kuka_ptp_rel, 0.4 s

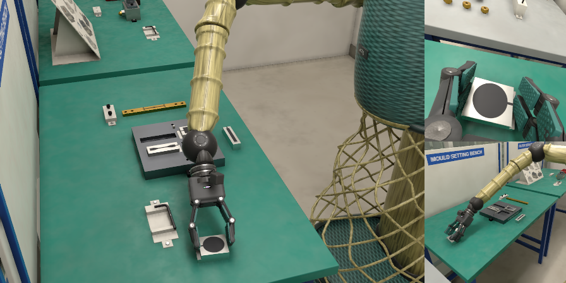R joints 98 -9 52 74 13 -14 90, 728 452 43, 0 82 -57, 100 -1 -1, 65. Torso joints 686. Camera 873 1239 852, -15 -82 -56, -98 18 0

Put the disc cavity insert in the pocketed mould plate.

PTP_REL {A1 3.10, A2 0.74, A3 0.11, A4 2.10, A5 1.04, A6 -0.30, A7 0.99}
GRIP(55.3)
